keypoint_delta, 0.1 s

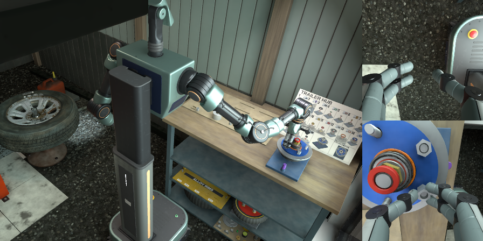R 629 1044 1168, -5 100 -7, -54 -9 -83, 10, tips 0 -14 146, 12 13 146, -12 12 147. L -307 1434 1441, -11 99 6, 73 12 -67, 30, tips 0 24 145, 12 -23 147, -12 -23 147. Base. Camera 2028, 4 62 79, 100 -6 0

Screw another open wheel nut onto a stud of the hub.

R498497500495499492508501507t500500500i500500500m500499499 L500500500503501497496499503t500500500i500500500m500500500 B500500500
